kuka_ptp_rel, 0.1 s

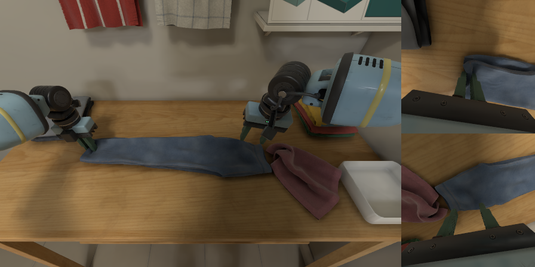R joints 122 35 -103 91 -89 68 -118, 583 -157 113, 17 14 -97, 9 98 16, 50. L joints 101 41 -82 54 89 -79 10, 628 384 17, 1 -11 -99, -4 -99 11, 10. Torso joints 412. Base. Head 0 45. Camera 192 0 520, 71 0 -71, 0 -100 0

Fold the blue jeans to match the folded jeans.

L: PTP_REL {A1 -0.06, A2 -0.28, A3 0.00, A4 -0.34, A5 -0.03, A6 0.07, A7 -0.07}
L: GRIP(8.4)
